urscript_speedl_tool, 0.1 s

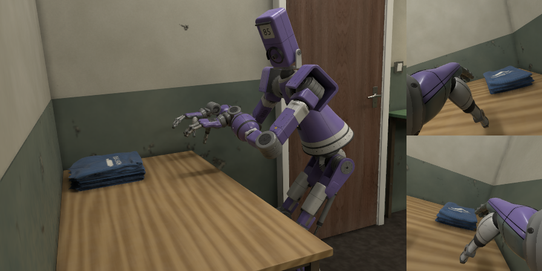R -130 383 1918, -43 80 -41, -86 -51 -9, 96, tips 15 -12 123, 21 106 124, 4 107 125, -13 107 122. L -63 375 1693, -61 79 7, 72 53 45, 96, tips 15 12 123, 21 -106 124, 4 -107 126, -12 -107 121. Base. Camera 1361, -1 21 98, 100 7 0

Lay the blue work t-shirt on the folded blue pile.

halt
